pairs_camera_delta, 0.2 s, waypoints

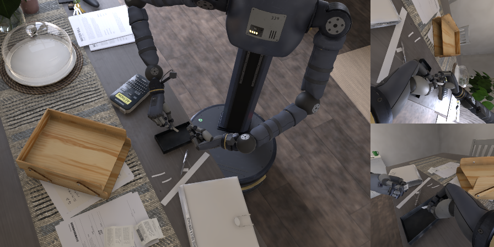R -57 10 1639, 53 75 40, -44 64 -63, 0, tips 15 42 124, 17 53 125, 7 45 64, -10 43 57, -21 41 52. L 21 19 1577, -66 -67 34, 66 -73 -17, 0, tips 15 -41 124, 17 -51 126, 7 -44 64, -10 -43 57, -22 -42 52. Camera 1433, 7 -57 -82

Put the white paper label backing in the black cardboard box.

R: position x=+5 y=+12 z=+12 rotation rx=+0.6 ry=-4.2 rz=+0.0 thumb thumb_x=+2 thumb_y=+6 thumb_z=-2 index index_x=+1 index_y=-6 index_z=-2 middle middle_x=+0 middle_y=+0 middle_z=+0 ring ring_x=+0 ring_y=+0 ring_z=+0 little little_x=+0 little_y=+0 little_z=+0 | L: position x=+4 y=+2 z=-3 rotation rx=+8.0 ry=+2.0 rz=+4.0 thumb thumb_x=+2 thumb_y=-8 thumb_z=-3 index index_x=+1 index_y=+6 index_z=-2 middle middle_x=+0 middle_y=+0 middle_z=+0 ring ring_x=+0 ring_y=+0 ring_z=+0 little little_x=+0 little_y=+0 little_z=+0
